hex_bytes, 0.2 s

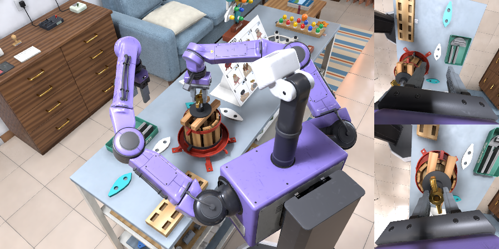R -38 907 984, 0 100 0, -97 0 25, 33. L -256 825 933, 0 100 0, -80 0 60, 52. Base. Camera 1206, -7 73 68, 100 10 0

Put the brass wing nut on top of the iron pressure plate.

80A803841800800800BFE800800800800800800737800800800
